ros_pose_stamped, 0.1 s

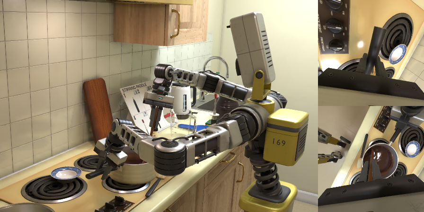R 392 180 240, 0 28 -96, 69 69 21, 9. L 465 402 93, 41 4 -91, 91 2 41, 23. Base. Camera -375 1341 673, 52 -81 -25, -83 -55 4
right_pose: {position: {x: 0.3925, y: 0.1802, z: 0.2399}, orientation: {x: -0.370, y: -0.918, z: -0.133, w: 0.053}}
right_gripper: {position: 0.0087}
left_pose: {position: {x: 0.4654, y: 0.4021, z: 0.0925}, orientation: {x: 0.682, y: 0.700, z: 0.163, w: 0.137}}
left_gripper: {position: 0.0229}
base: {forward: 0.0000, left: 0.0000, turn_left: 0.000}

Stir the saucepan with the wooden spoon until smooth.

right_pose: {position: {x: 0.4120, y: 0.1978, z: 0.2378}, orientation: {x: -0.367, y: -0.917, z: -0.152, w: 0.042}}
right_gripper: {position: 0.0000}
left_pose: {position: {x: 0.4657, y: 0.4022, z: 0.0923}, orientation: {x: 0.680, y: 0.702, z: 0.163, w: 0.138}}
left_gripper: {position: 0.0173}
base: {forward: -0.0001, left: 0.0000, turn_left: 0.000}
